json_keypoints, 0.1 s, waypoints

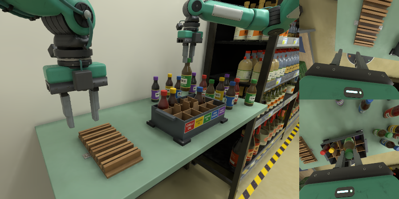R 534 -163 268, 0 0 -100, 0 -100 0, 26. L 367 340 182, 0 0 -100, 8 -100 0, 44. Base. Camera 7 407 353, 77 -53 -35, -56 -83 2
{"right": {"points": [533.5, -163.3, 388.1, 533.8, -140.3, 268.1, 533.9, -186.3, 268.1]}, "left": {"points": [367.8, 340.8, 301.8, 369.8, 308.6, 181.8, 364.9, 372.3, 181.7]}, "base": [0.0, 0.0, 0.000]}

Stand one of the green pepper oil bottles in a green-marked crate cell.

{"right": {"points": [511.0, -115.9, 388.3, 510.8, -97.3, 268.4, 510.8, -134.3, 268.3]}, "left": {"points": [367.6, 340.6, 301.8, 370.2, 308.7, 181.9, 365.0, 372.4, 181.8]}, "base": [-0.4, 0.1, 0.000]}
